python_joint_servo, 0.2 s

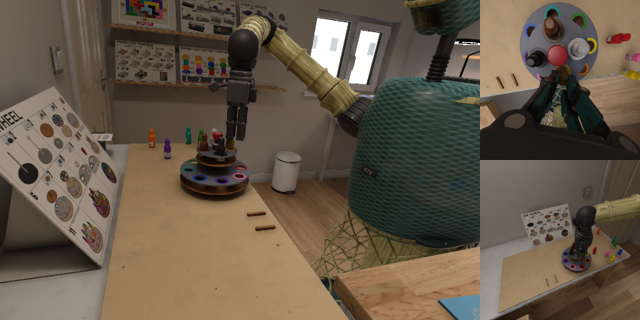R joints 136 41 60 117 -59 -79 -86, 610 -130 1060, 0 1 -100, -51 -86 0, 16. Torso joints 536. Camera 883 577 1282, -36 -86 -38, -93 35 9
arm.servo_j([2.365, 0.724, 1.048, 2.042, -1.026, -1.376, -1.504])
arm.gripper.move(0.016)
torso.move(0.536)

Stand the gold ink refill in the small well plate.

arm.servo_j([2.361, 0.724, 1.043, 2.046, -1.033, -1.368, -1.502])
arm.gripper.move(0.009)
